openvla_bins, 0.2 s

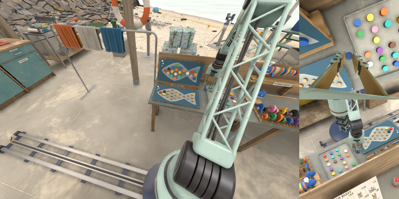R 569 -115 1040, 1 68 73, 72 50 -48, 30. Base. Camera 772, 0 -68 -73

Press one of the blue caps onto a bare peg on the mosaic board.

92 125 130 128 128 128 0 128 128 128
